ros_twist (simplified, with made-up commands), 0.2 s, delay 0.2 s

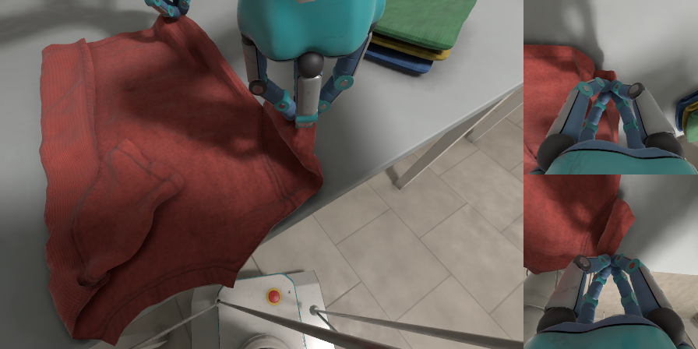R 299 -69 76, 3 -12 -99, -17 -98 11, 0, tips 0 -9 123, 6 0 124, 0 4 124, -6 0 122. L 553 64 54, 14 -23 -96, 90 -38 22, 1, tips 0 7 124, 8 0 123, 0 -8 123, -8 0 124. Base. Head -8 60. Camera 143 -9 236, 49 -7 -87, -14 -99 0

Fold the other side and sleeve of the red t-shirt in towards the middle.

right_twist: {linear: {x: -0.019, y: 0.059, z: 0.054}, angular: {x: -0.12, y: -0.06, z: -0.19}}
right_gripper: {position: 0.000}
right_thumb: {thumb_x: 0.000, thumb_y: 0.000, thumb_z: 0.000}
right_index: {index_x: 0.000, index_y: 0.000, index_z: 0.000}
right_middle: {middle_x: 0.000, middle_y: 0.000, middle_z: 0.000}
right_ring: {ring_x: 0.000, ring_y: 0.000, ring_z: 0.000}
left_twist: {linear: {x: -0.012, y: 0.026, z: 0.026}, angular: {x: -0.32, y: -0.14, z: 0.00}}
left_gripper: {position: 0.000}
left_thumb: {thumb_x: 0.000, thumb_y: 0.000, thumb_z: 0.000}
left_index: {index_x: 0.000, index_y: 0.000, index_z: 0.000}
left_middle: {middle_x: 0.000, middle_y: 0.000, middle_z: 0.000}
left_ring: {ring_x: 0.000, ring_y: 0.000, ring_z: 0.000}
cmd_vel: {linear: {x: 0.000, y: 0.000}, angular: {z: 0.00}}
head: {pan: 0.00, tilt: 0.00}
